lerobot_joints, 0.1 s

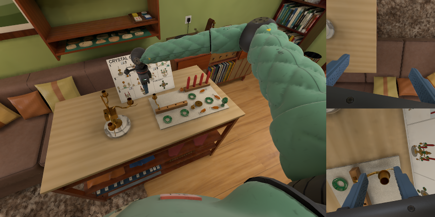R joints 92 25 -107 96 -89 77 -30, 765 -39 150, -5 -1 -100, 98 18 -5, 48. L joints 21 109 -9 110 114 -95 16, 539 597 556, 0 0 -100, 0 100 0, 110. Torso joints 749. Base. Head -9 50. Camera 138 -65 707, 63 -8 -78, -16 -99 -3
{"right_j1.pos": 91.8, "right_j2.pos": 24.6, "right_j3.pos": -107.4, "right_j4.pos": 95.9, "right_j5.pos": -88.5, "right_j6.pos": 76.5, "right_j7.pos": -29.7, "right_grip.pos": 44, "left_j1.pos": 21.0, "left_j2.pos": 109.5, "left_j3.pos": -8.5, "left_j4.pos": 109.8, "left_j5.pos": 113.6, "left_j6.pos": -95.2, "left_j7.pos": 16.2, "left_grip.pos": 100, "t1.pos": 748.6, "forward.pos": 0.0, "left.pos": 0.0, "turn_left.pos": 0.0, "pan.pos": -9.3, "tilt.pos": 50.1}

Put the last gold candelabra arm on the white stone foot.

{"right_j1.pos": 90.8, "right_j2.pos": 27.5, "right_j3.pos": -108.2, "right_j4.pos": 95.9, "right_j5.pos": -89.4, "right_j6.pos": 75.8, "right_j7.pos": -31.8, "right_grip.pos": 44, "left_j1.pos": 21.7, "left_j2.pos": 109.6, "left_j3.pos": -9.1, "left_j4.pos": 109.7, "left_j5.pos": 113.6, "left_j6.pos": -95.3, "left_j7.pos": 16.1, "left_grip.pos": 100, "t1.pos": 747.9, "forward.pos": 0.0, "left.pos": 0.0, "turn_left.pos": 0.0, "pan.pos": -9.3, "tilt.pos": 50.1}
